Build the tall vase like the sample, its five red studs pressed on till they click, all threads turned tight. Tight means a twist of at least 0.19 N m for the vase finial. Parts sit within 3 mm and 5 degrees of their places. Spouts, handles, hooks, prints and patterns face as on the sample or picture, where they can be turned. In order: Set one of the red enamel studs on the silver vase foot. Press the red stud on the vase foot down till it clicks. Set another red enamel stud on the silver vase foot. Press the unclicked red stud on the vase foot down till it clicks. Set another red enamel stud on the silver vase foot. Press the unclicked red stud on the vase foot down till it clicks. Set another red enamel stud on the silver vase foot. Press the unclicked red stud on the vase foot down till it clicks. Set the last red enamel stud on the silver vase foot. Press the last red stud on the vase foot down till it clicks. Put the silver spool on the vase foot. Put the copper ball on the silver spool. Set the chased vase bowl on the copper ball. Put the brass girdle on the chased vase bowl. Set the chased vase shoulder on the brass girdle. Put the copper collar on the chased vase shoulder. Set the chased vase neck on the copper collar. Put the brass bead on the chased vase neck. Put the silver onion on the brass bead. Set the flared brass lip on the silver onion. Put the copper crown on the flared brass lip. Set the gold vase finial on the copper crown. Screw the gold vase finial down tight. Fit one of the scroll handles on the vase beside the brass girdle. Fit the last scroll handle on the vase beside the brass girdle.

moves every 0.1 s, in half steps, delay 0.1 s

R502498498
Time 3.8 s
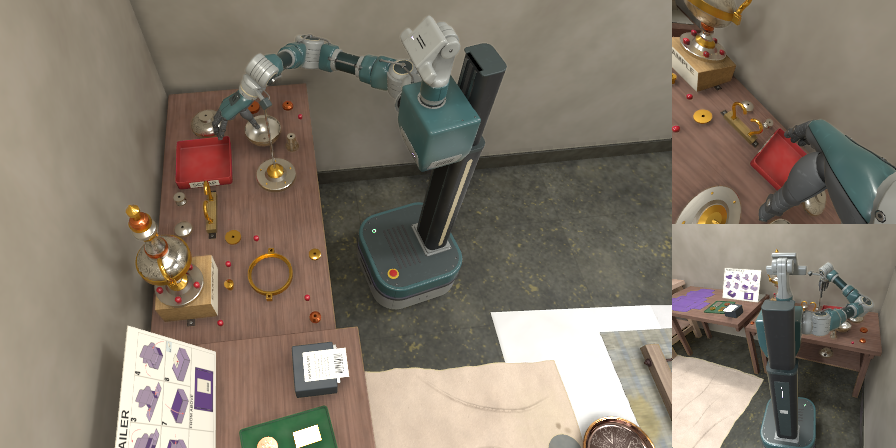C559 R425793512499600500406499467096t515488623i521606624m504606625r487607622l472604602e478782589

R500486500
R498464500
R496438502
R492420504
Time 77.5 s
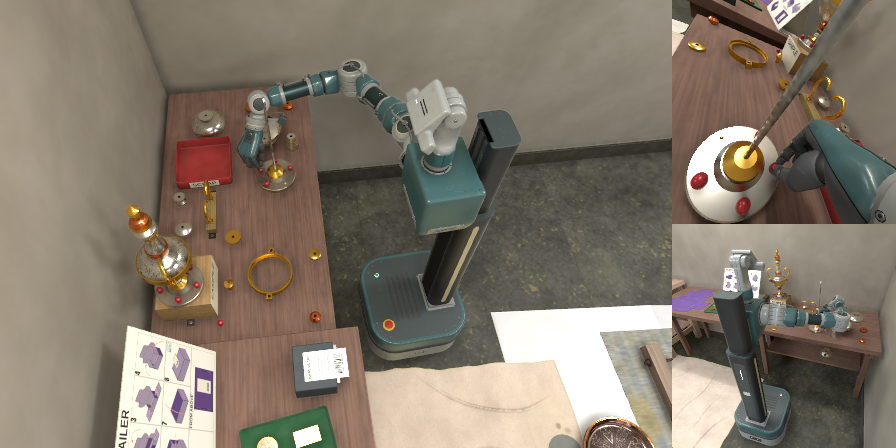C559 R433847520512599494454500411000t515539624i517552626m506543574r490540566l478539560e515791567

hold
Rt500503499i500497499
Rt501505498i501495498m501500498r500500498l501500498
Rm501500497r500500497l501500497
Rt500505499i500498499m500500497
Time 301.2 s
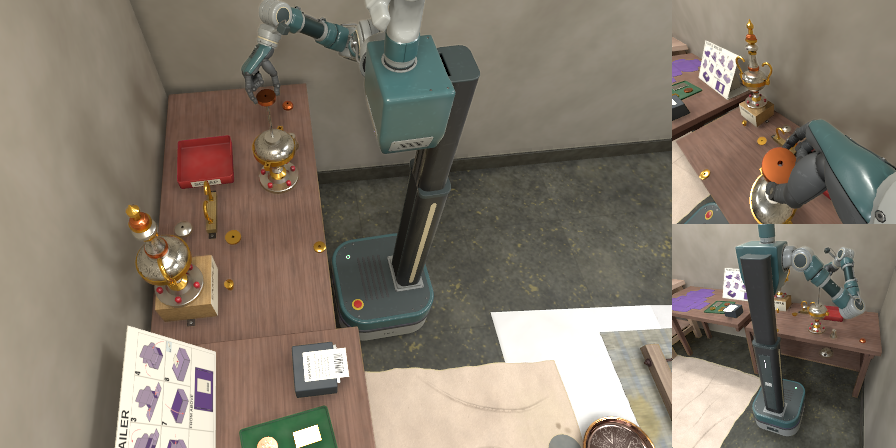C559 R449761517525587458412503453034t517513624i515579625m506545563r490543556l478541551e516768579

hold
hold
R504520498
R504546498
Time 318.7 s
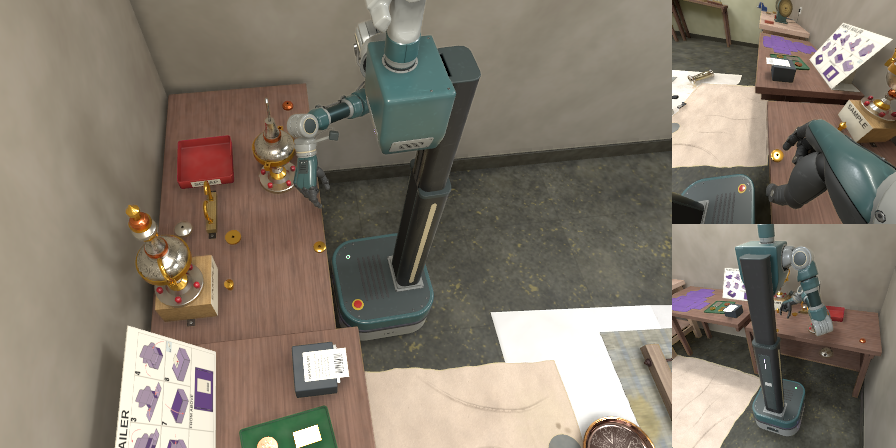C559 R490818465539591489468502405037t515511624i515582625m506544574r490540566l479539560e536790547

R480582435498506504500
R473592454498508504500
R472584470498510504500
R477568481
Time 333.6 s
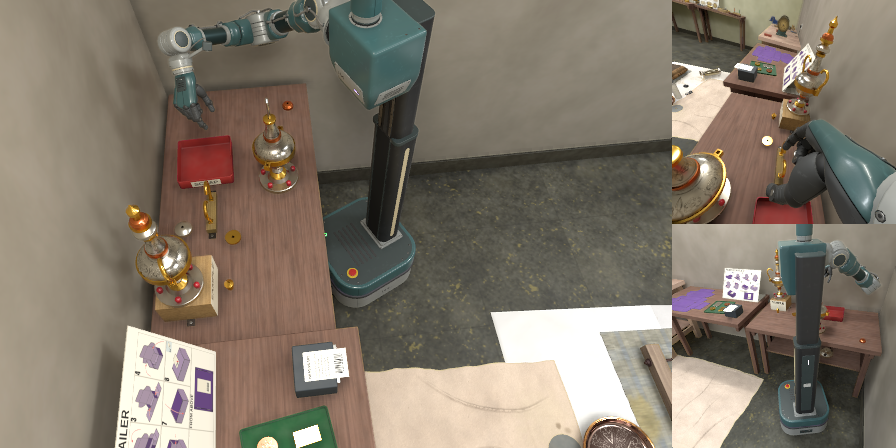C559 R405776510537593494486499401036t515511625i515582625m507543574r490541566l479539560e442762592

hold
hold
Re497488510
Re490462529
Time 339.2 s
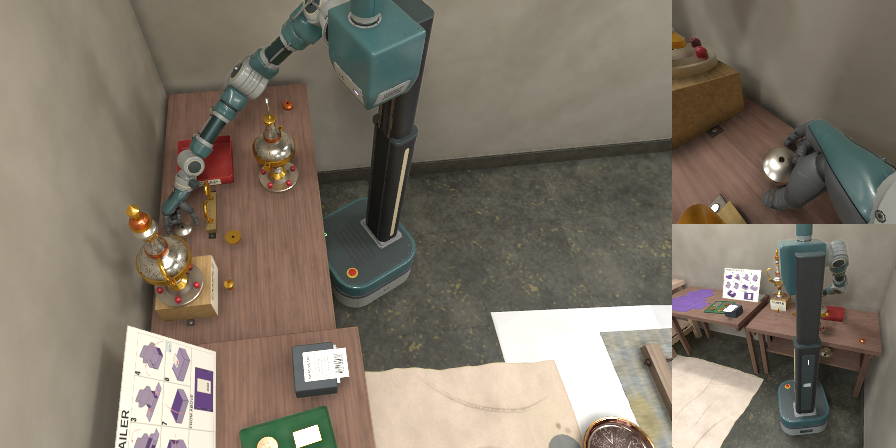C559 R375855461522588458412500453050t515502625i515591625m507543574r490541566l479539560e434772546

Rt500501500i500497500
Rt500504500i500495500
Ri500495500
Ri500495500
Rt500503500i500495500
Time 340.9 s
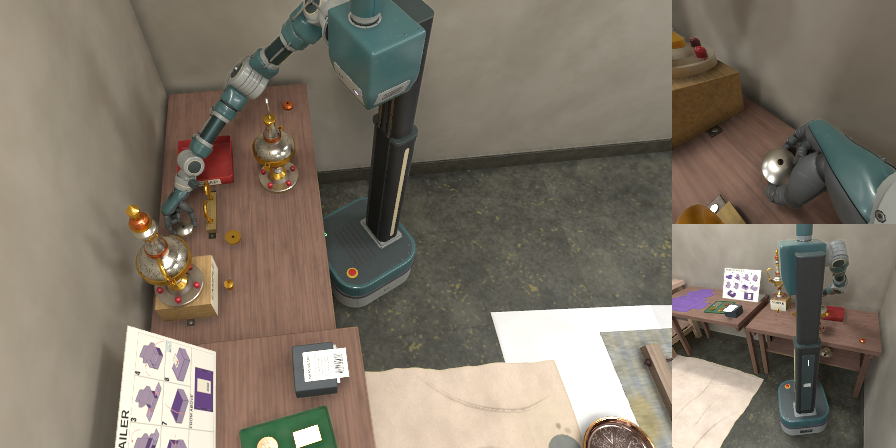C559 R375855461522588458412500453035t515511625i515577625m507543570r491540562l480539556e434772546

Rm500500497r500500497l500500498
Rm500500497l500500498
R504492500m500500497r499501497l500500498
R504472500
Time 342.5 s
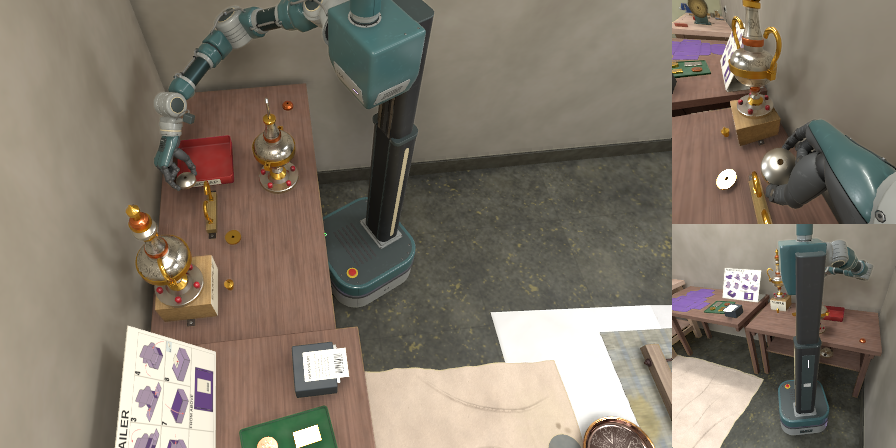C559 R390799475539589476448500415036t515511625i515577625m507545563r490543556l478542551e423747579

R549414543498458498500
R555418547498458498500
R559422549500456500500
R565428550500454500500
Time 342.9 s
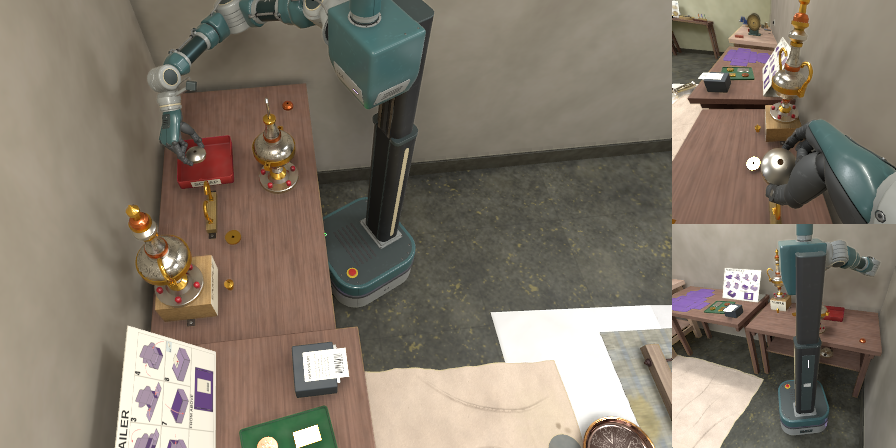C559 R399784484544589487472500404036t515511625i515577625m507545563r490543556l478542551e424742584

R569432548500454498500
R573434548500454498500e501470522
R575436548500454498500
R581440545498454498500
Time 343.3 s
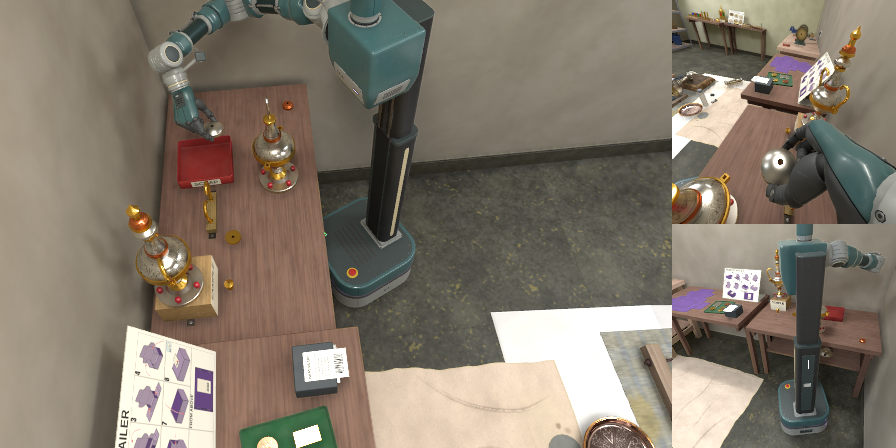C559 R415769497546589504508501400036t515511625i515577625m507545563r490543556l478542551e425734592

R583444543498454498500
R581448539500456498500
R574454534500460498500
R558466525500470498500
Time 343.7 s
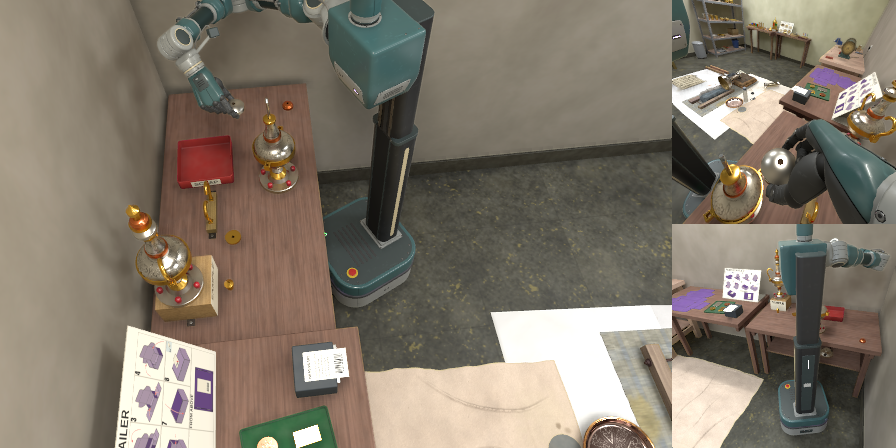C559 R430759505543589517535501406036t515511625i515577625m507545563r490543556l478542551e426732594

R539476518500478498500
R523486509
hold
hold
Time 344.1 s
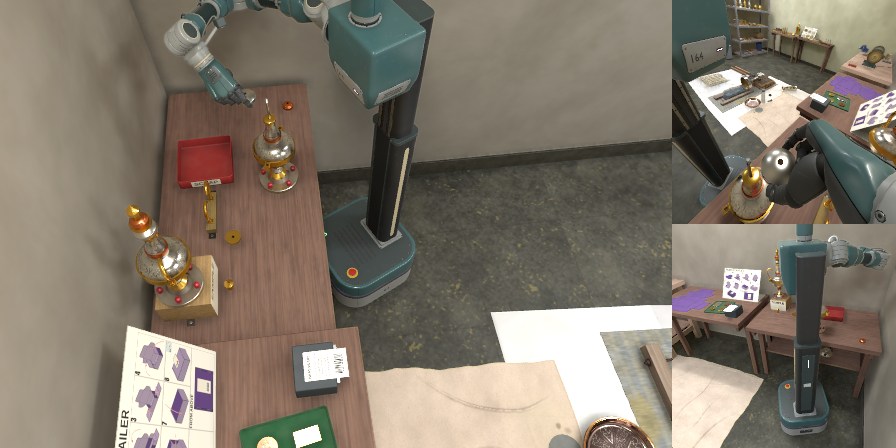C559 R436755509541589522547500412036t515511625i515577625m507545563r490543556l478542551e426731595

hold
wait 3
R521500509
R539504518502498500500
R553504523
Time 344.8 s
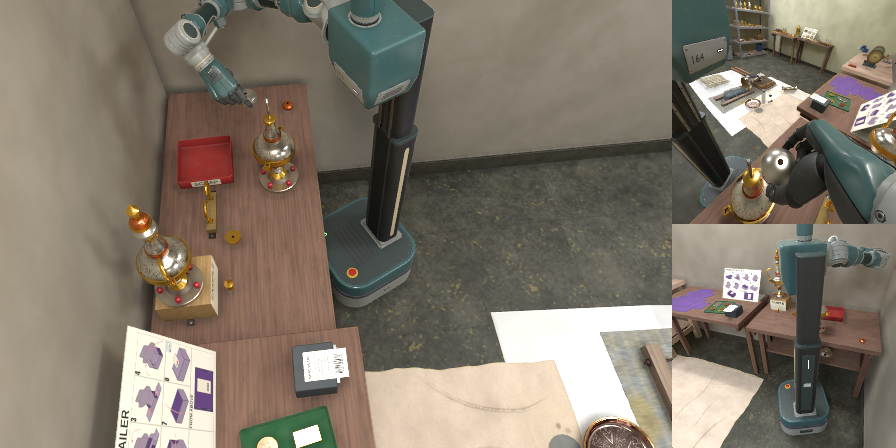C559 R439755510541588522547500412036t515511625i515577625m507545563r490543556l478542551e427730597

R553506523502500500500
R543508519502500500500
R531510514
R516514505
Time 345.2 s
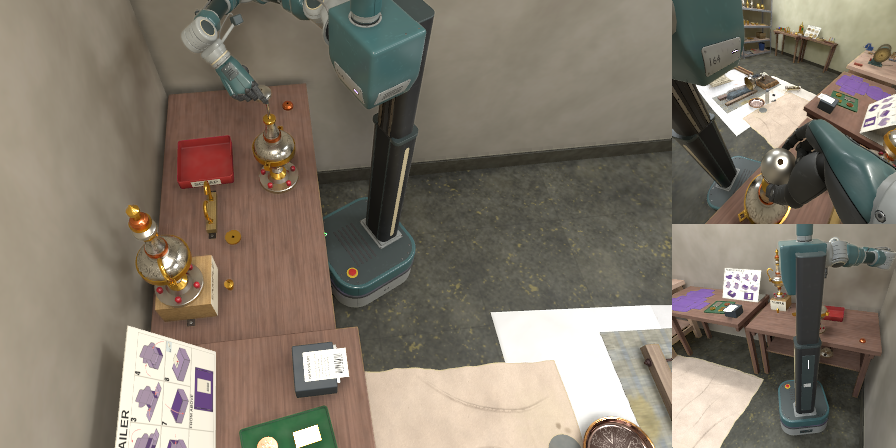C559 R448757515541588524548501412036t515511625i515577625m507545563r490543556l478542551e431727602

R508516502
R504510500
hold
hold
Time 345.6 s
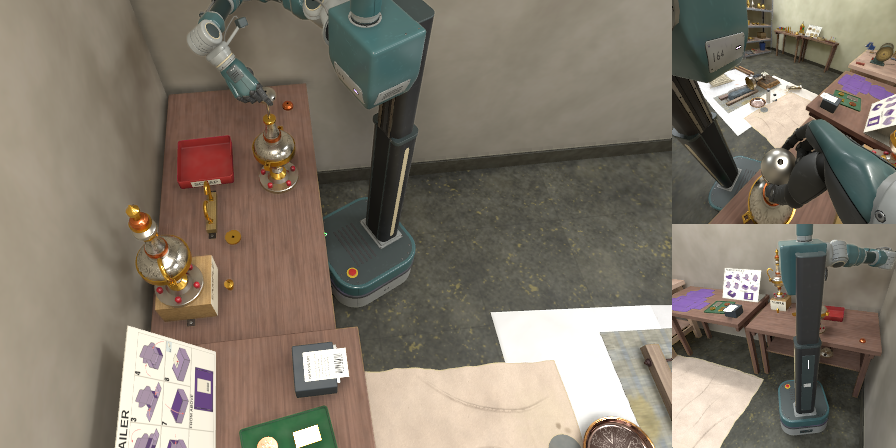C559 R449760516541588524548501412036t515511625i515577625m507545563r490543556l478542551e431728603

hold
hold
R502520498
R502542498e504502504
R504560500t502518498
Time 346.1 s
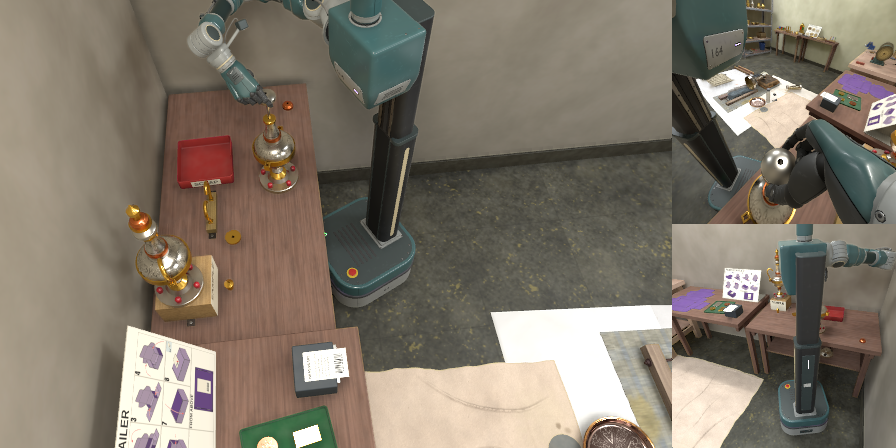C559 R449764516541588524548501412036t515511625i515577625m507545563r490543556l478542550e432728603

R504566500
R504558500
R502542500
R502528498
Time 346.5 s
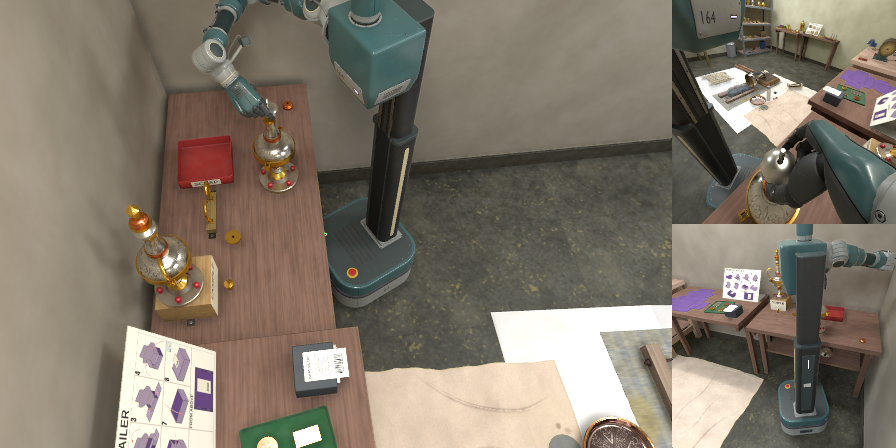C559 R450775516542588524548501412036t516511625i515577625m507545563r490543556l478542550e432731603

R504518500
R504508500
hold
hold
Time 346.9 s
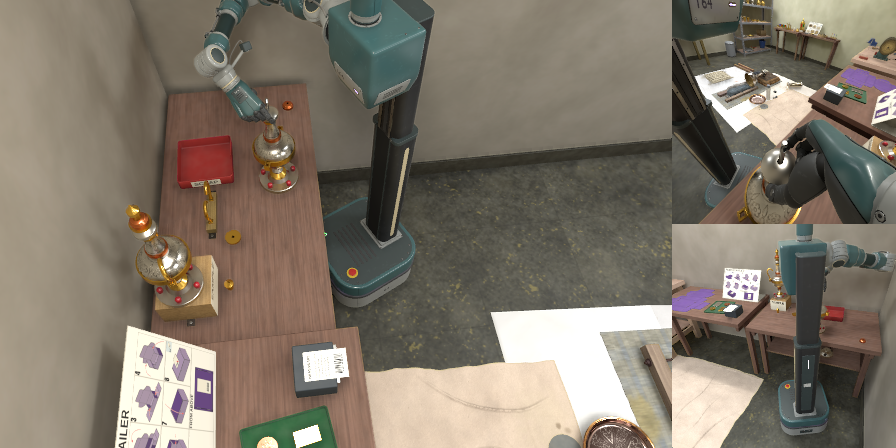C559 R450779516541588524548501412036t516511625i515577625m507545563r490543556l478542550e433732603

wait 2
R502500500t501509500i501491499
Rt499500500i500499500
Rt500499500i500501500
Rt500499500i500502500
Rt500498500i500502500
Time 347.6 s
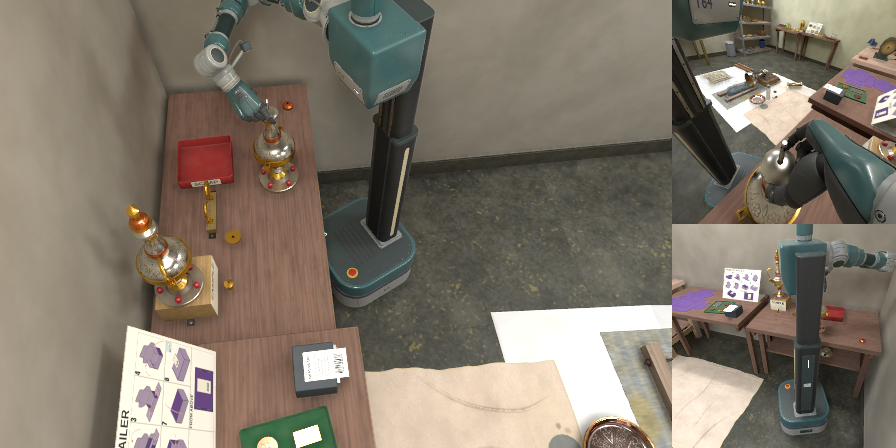C559 R449779516541588524548501412039t516509625i516580626m507545563r490543556l478542550e433732603

Rt500497500i500502500
R504500498t500493500i500510500m500499504r500500503l500499503
Ri500511500m500498507r500499504
Rt500497500i500508500m500498507r500498507l501498506
Rm500500506l500499503
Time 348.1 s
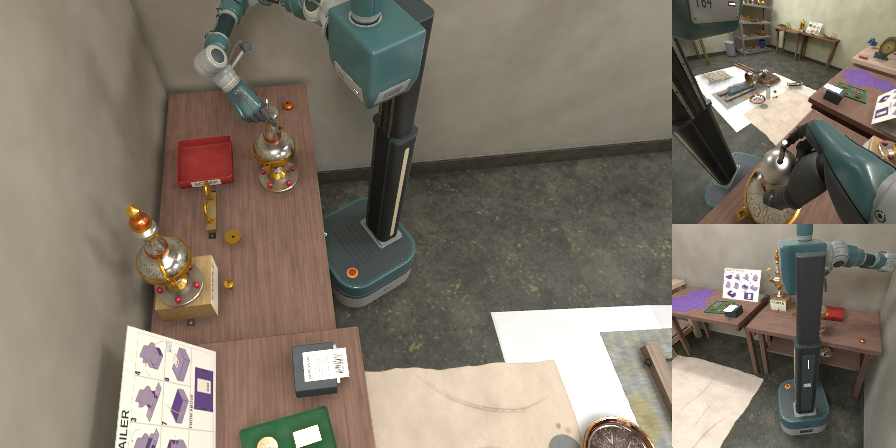C559 R449779516541588524548501412050t515502625i515590626m507543569r490541560l478540554e433732603

R496496494m500500505r500500504
R481488487r500500502l500500502
R465482480r500500502
R452478473500504502500
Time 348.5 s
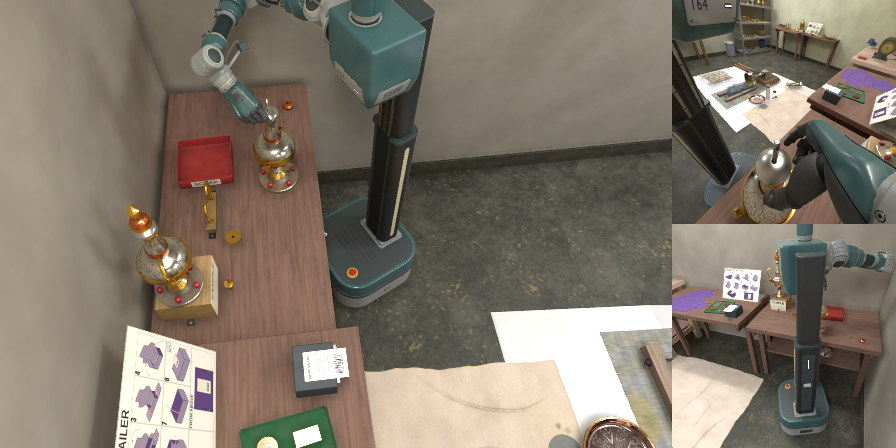C559 R445777513541588524548501412049t515503625i515590626m507543574r490541564l478540557e431733600

R450478471500512502500r500500502l501500502
R452480475500520500500
R461484482500522500500
R473490488500520502500r500499500l500499501
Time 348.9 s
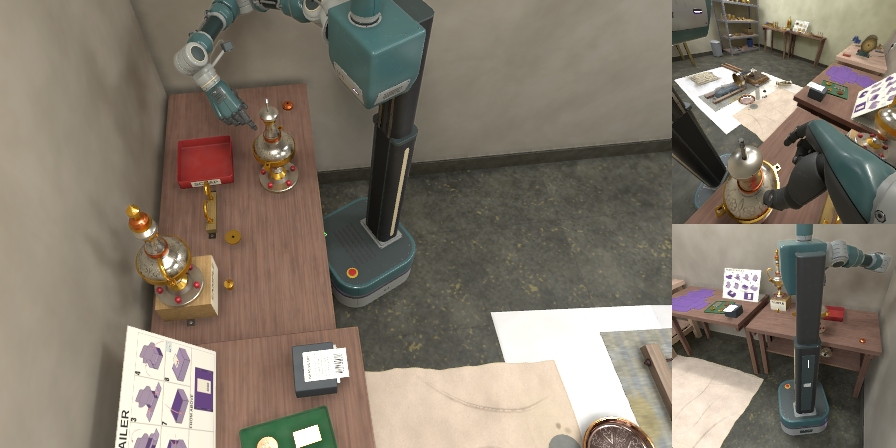C559 R436773508543588519538501408049t515503625i515590626m507543574r490541566l479540559e429734597

R488494493500514502500
R498498496
hold
hold
hold
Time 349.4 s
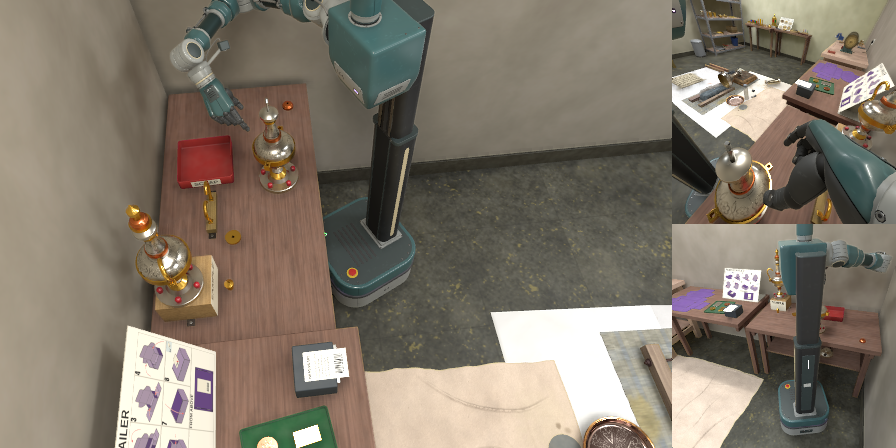C559 R433772507544588516531502405049t515503625i515590626m507543574r490540566l479539560e429734598

hold
hold
R504500498
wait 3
B500503500
B501511499
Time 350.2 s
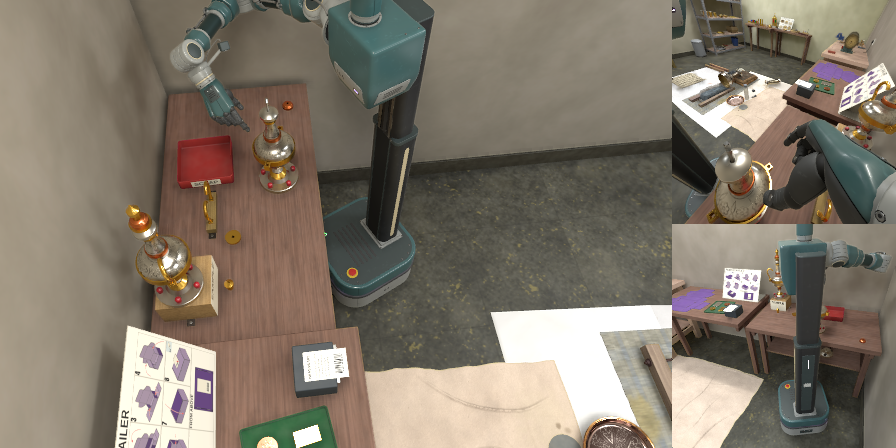C559 R433772507544588516531502405049t515503625i515590626m507543574r490540566l479539560e429734597

B501523498
B502536497
B502546497
B503554497
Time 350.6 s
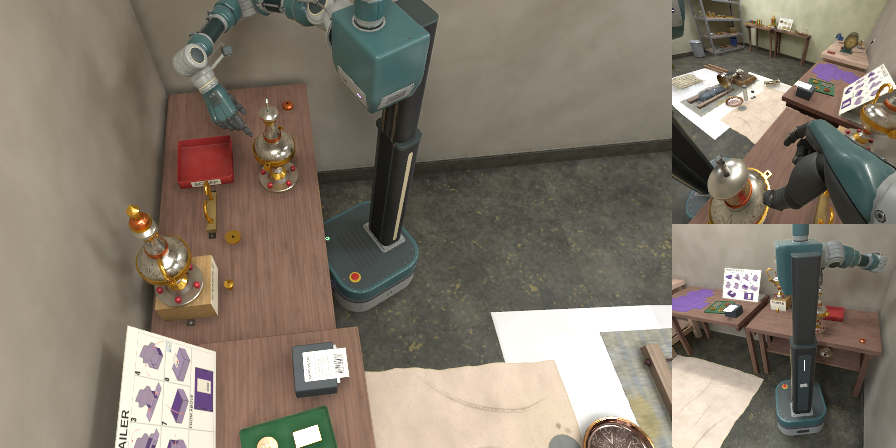C559 R438772498544588515530501405049t515503625i515590626m507543574r490540566l479539560e436734586

B503561496
B504565495
B504566495
B504565496
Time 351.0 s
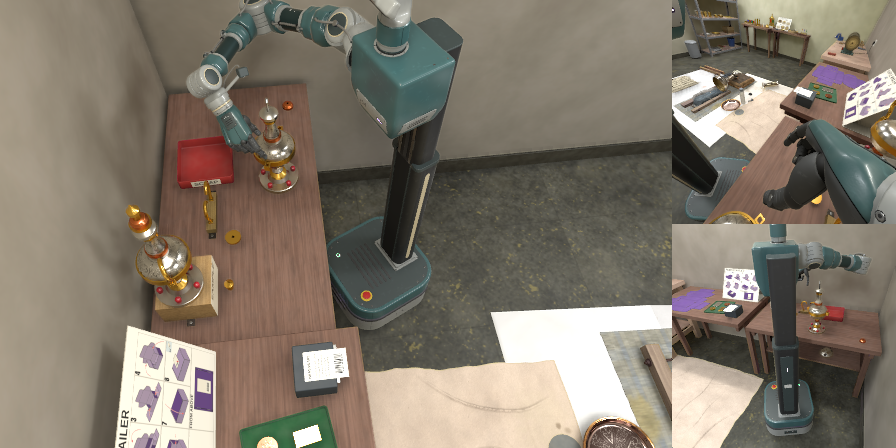C559 R451772476544588515529502404049t515503625i515590626m507543574r490540566l479539560e450734564

B504563496
B503558496
B503550496
B502541497
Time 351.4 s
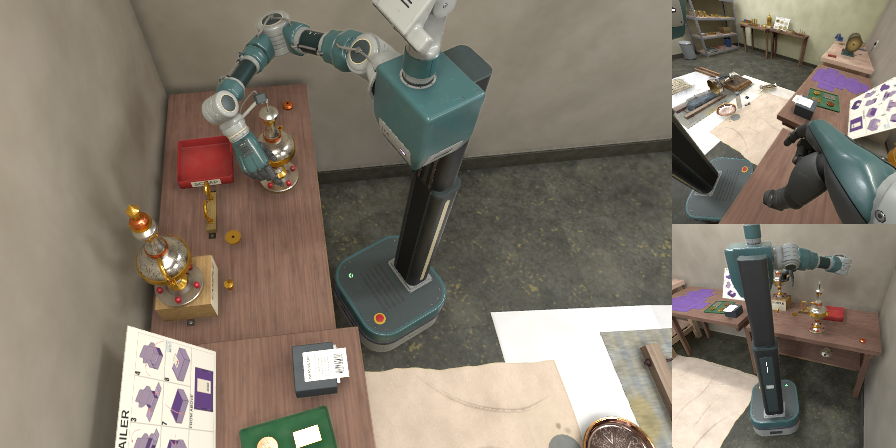C559 R462772456545588515528502404049t515503625i515590626m507543574r490540566l479539560e461734547

B502531498
B501520499
hold
hold
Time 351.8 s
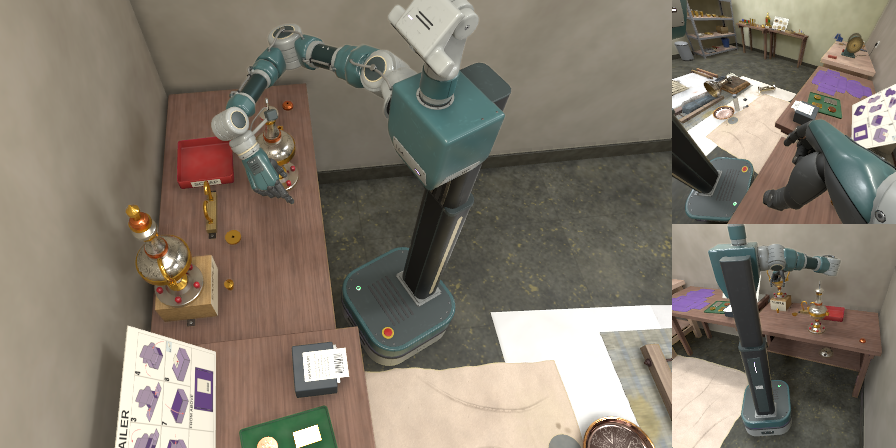C559 R469772443545588514527502404049t515503625i515590626m507543574r490540566l479539560e468733535

hold
hold
hold
hold
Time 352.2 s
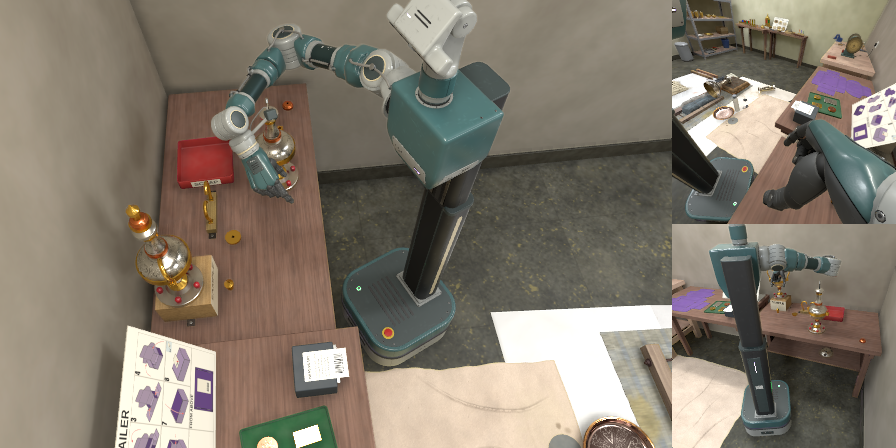C559 R468773445545588514527501404049t515503625i515590626m507543574r490540566l479539560e468734535

hold
hold
R502500502
hold
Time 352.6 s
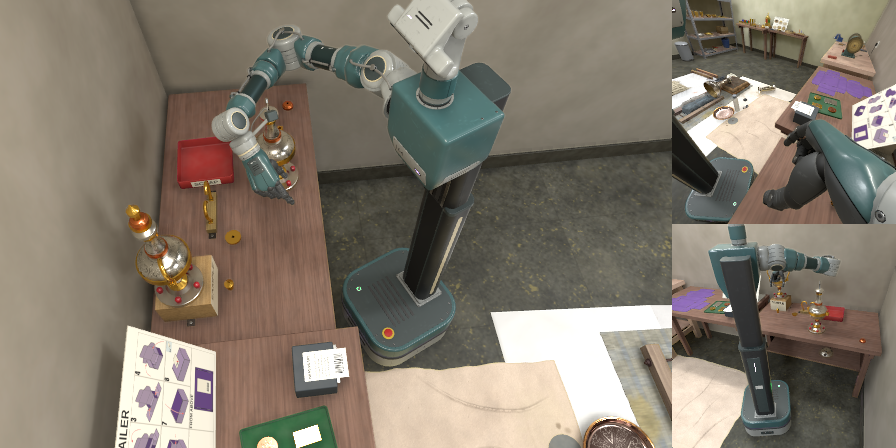C559 R468772444545588514527502404049t515503625i515590626m507543574r490540566l479539560e468734535

R504502498500502500500t500501500i500498500
R508516496500508500500
R512534493498518502500t500507500i500493500m500500499r500501498l500501498
R517556491496532502500t500502500i500499500m499500500r500501500l501500500
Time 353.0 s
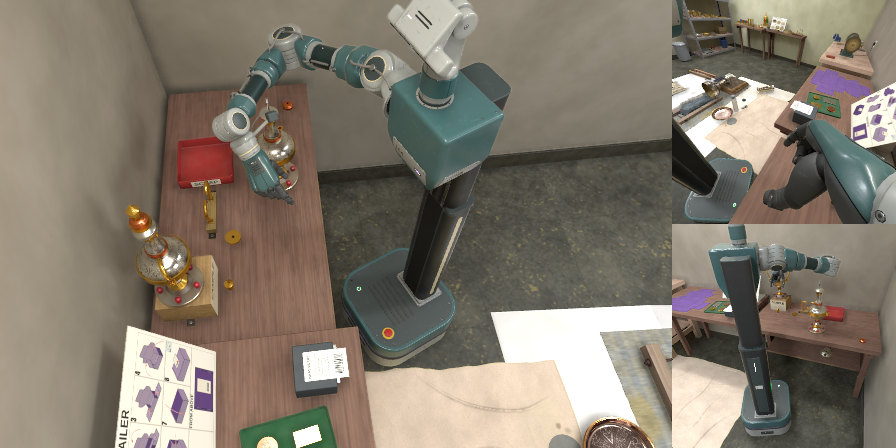C559 R469774444545588513525502403048t515503625i515589626m507543574r490540566l479539560e468734536

R523576489496544502500t500505500i500495500r500500499l501500500
R527592486496552504500t500499500i500502500m500500501r500500501l500500501
R527600484496556506500
R525598486496554506500
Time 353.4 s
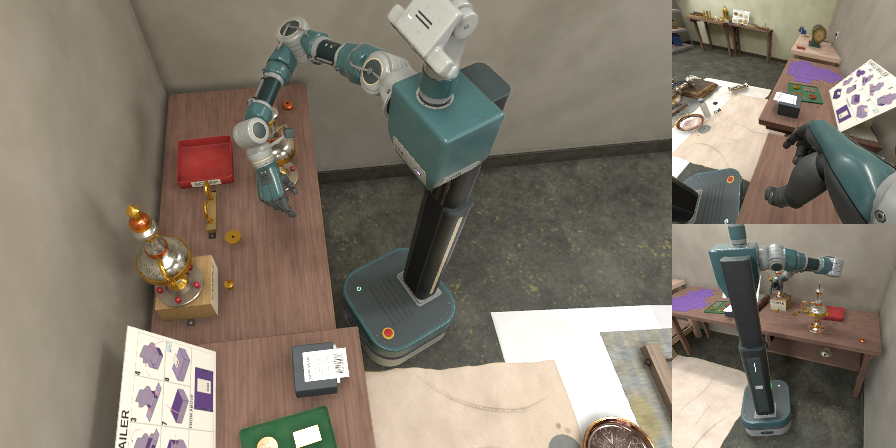C559 R473792440545589495491499400042t515507625i515586626m506543574r490540566l479539559e476733544

R521592487496550506500
R513586491496548506500
R506580494496546504500e535548508
R498578498496546504500e555570511
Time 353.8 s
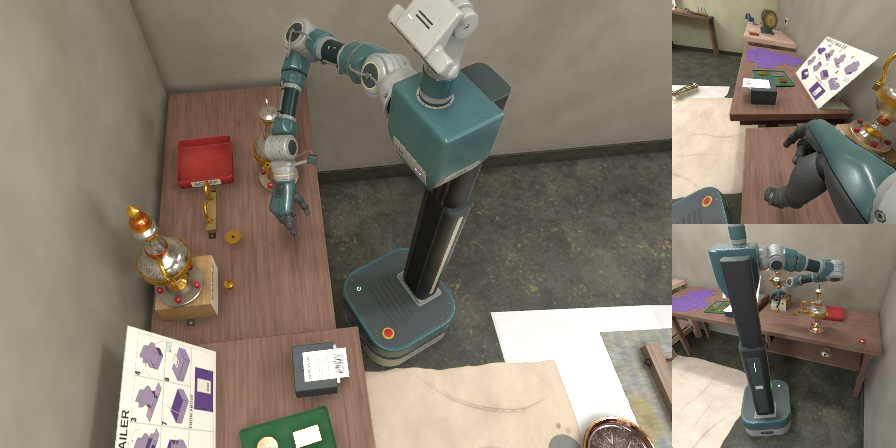C559 R476811437537590477456496411044t515506625i515587626m506543574r490541566l478539560e481740546

R478580507498550506500e573582510
R457582517500554506500e590590505
R436576528500550504500
R420564535502546502500
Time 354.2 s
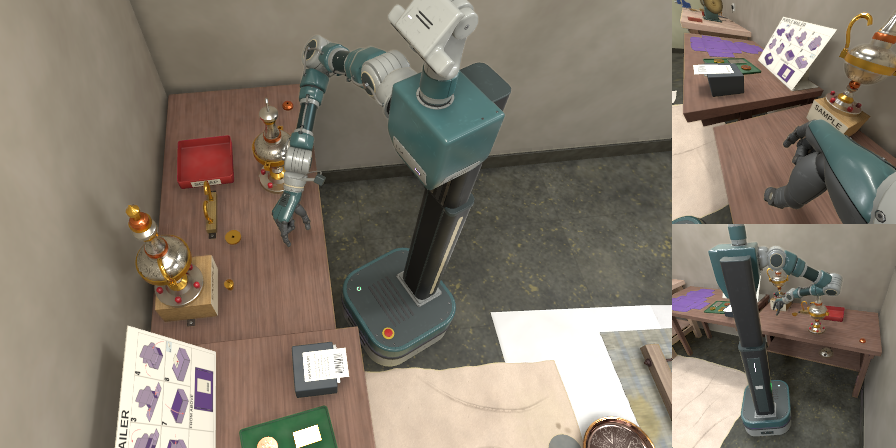C559 R469828439524590465427493432044t515506625i515587626m506543574r490541566l478539560e497757546

R410550538502542502500
R408540538502540502500
R406534538504542502500
R404528538504546500500
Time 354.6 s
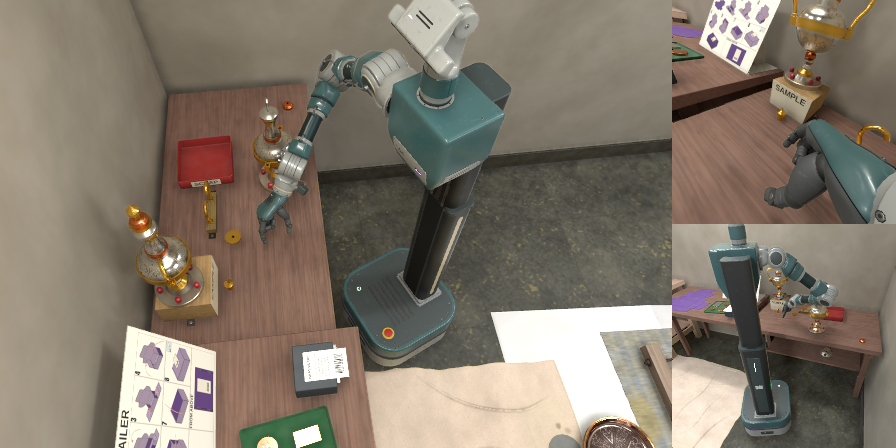C559 R449839447512591460410493457044t515506625i515587626m506543574r490541566l478539560e504766542

R406520538504552498500
R406514536506556496500
R414508531506554496500
R427502526504550496500
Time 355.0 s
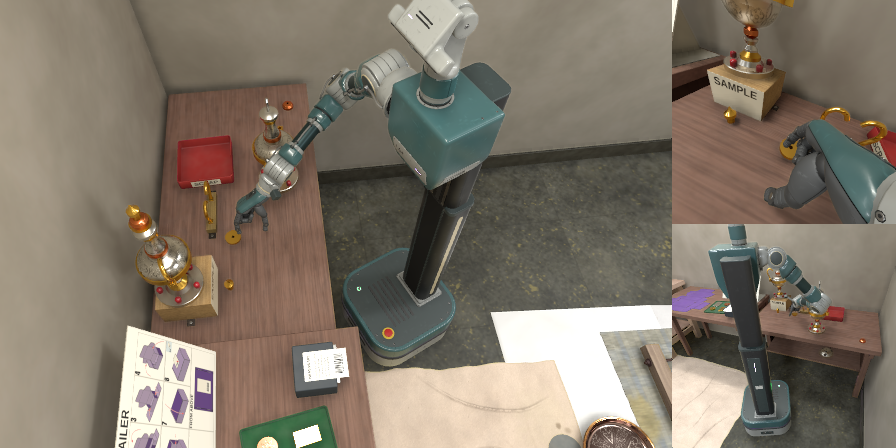C559 R431843454501592460401496489044t515506625i515587626m506543574r490541566l478539560e509775535

R445498519504540496500e497528456
R463496512502528496500e490516469
R480496505
R496498500502504500500
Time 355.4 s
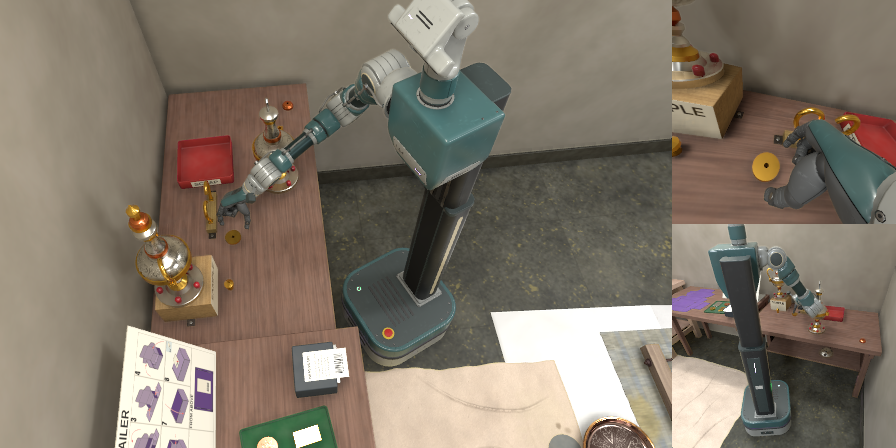C559 R418843459493592462402500518044t515506625i515587626m506543574r490541566l478539560e509782526

hold
hold
hold
hold
hold
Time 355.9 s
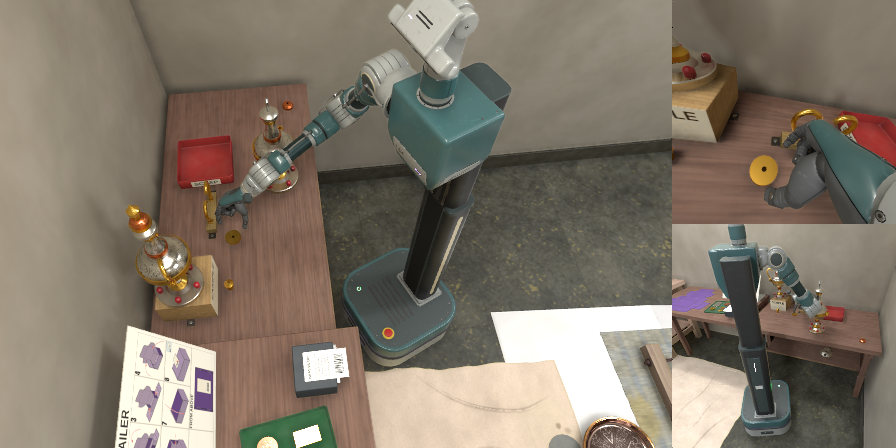C559 R417843459493593463402500520044t515506625i515587626m506543574r490541566l478539560e508782525

hold
hold
R500498500
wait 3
R501516490
R501536480
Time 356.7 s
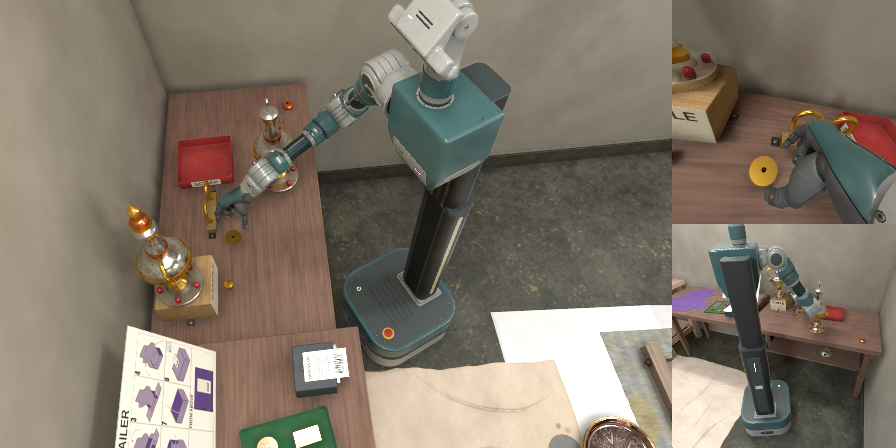C559 R417843459493593463402500520044t515506625i515587626m506543574r490541566l478539560e508783524

R501542476
R499536480498500502500
R499532486
R501526490
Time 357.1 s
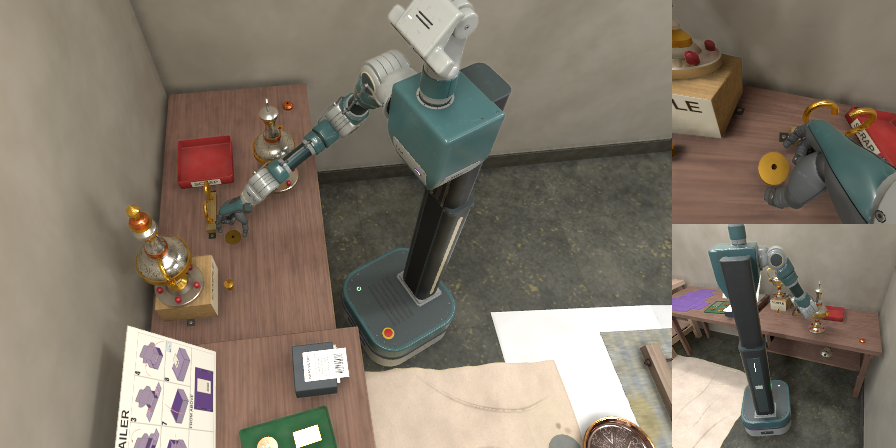C559 R416851455493593463402500519044t515506625i515587626m506543574r490541566l478539560e508786518

R502512494
hold
hold
Rt500501500i500498500
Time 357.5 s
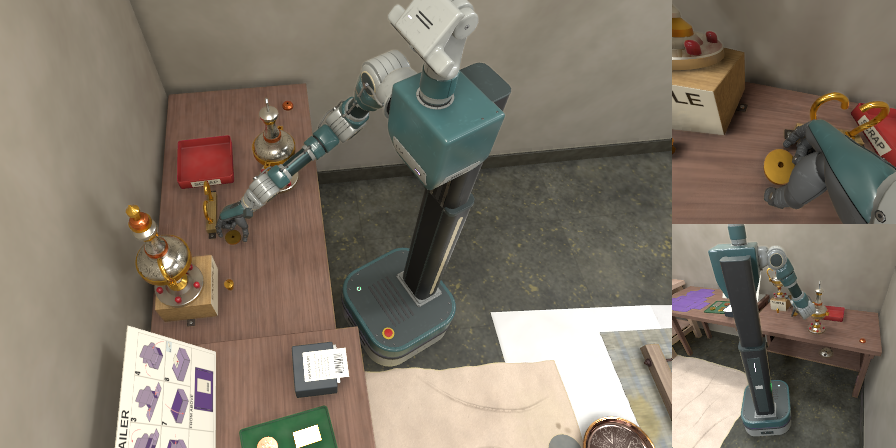C559 R416854453492592462402500519044t515506625i515587626m506543574r490541566l478539560e508787515

R502500500t500503500i500496500
hold
Rt500503500i500496500
Rt500503500i500496500
Ri500496500
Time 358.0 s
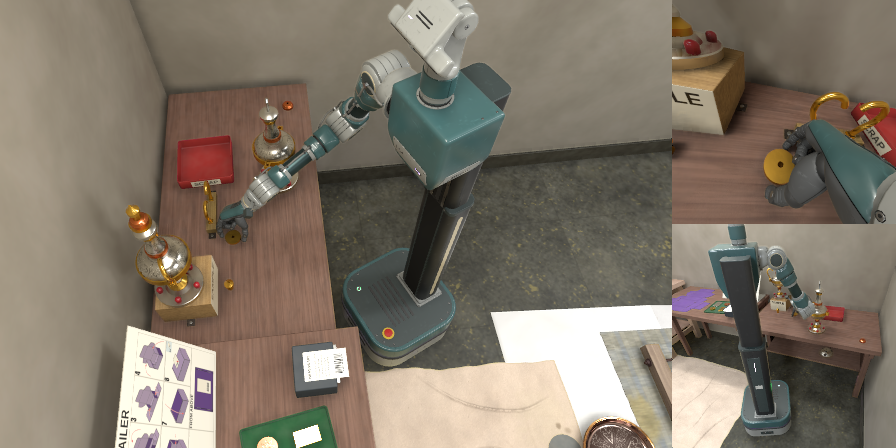C559 R416855453492592462402500519038t515510625i516582626m506543574r490541566l478539560e508787515

Rt500503500i500496500
Rt500503500i500495500
Rt500503500i500495500
Rt500503500i500495500
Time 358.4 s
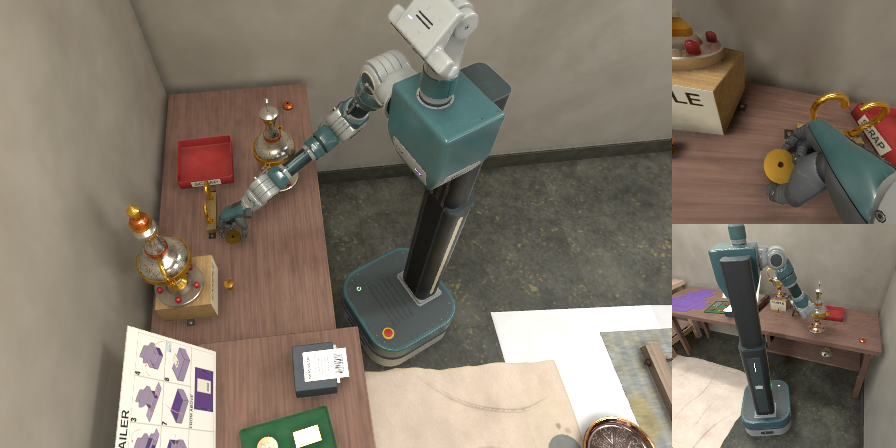C559 R416855453492592462402500519033t515513625i516578626m506543574r490541566l478539560e508787515

Rt500500499i500499500
Rt500507499i500493499m500500499r500500499l501500499
Rt501514498i501487497m500500497r500500497l501500497
Rt501518498i501483496
Rm500500497r500500497
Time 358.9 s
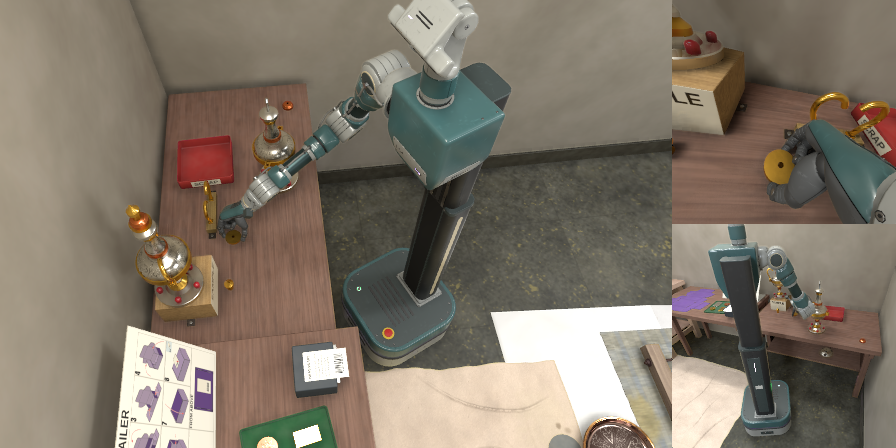C559 R416855453492592462402500519031t515514624i515575625m506543573r490540564l479539558e508787515

Rt501519497i502483496m500500497r500500497l501500498
Ri502483497m500500497l501500498
Rm500500497r500500497l500500498
Rm500500497r500500497l500500498
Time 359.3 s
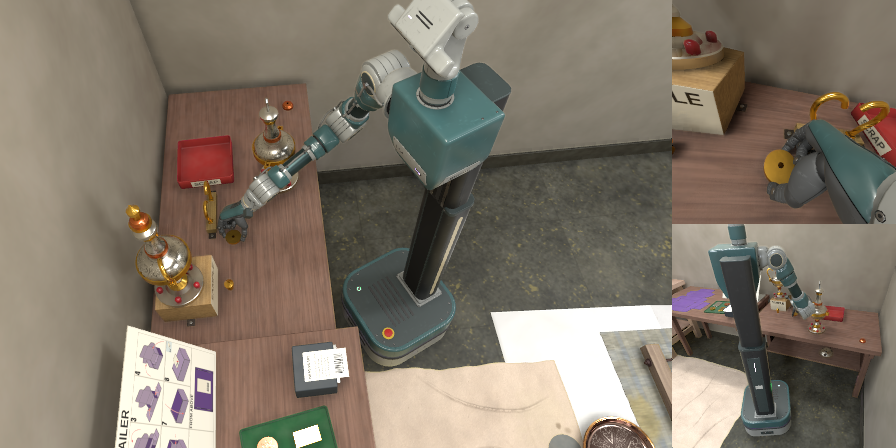C559 R416855453492592462402500519030t515514624i515575625m507544569r490540561l480539555e508787515

R502494500
R502472500m500500497r500501497l500501498
R502446502
R506422508500502500500
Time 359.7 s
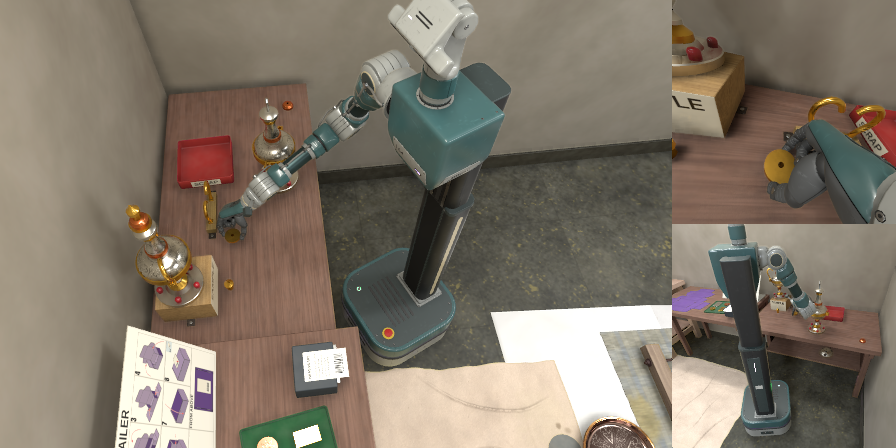C559 R416851453492592462402500519030t515515624i515575625m507544566r491541558l479540553e508786516

R511406513502506500500i503482496m500501498r499501499l500501499e499478544
R515396519500508500500
R520394525500508500500
R520392529500508500500m500501499r500501499l500501499
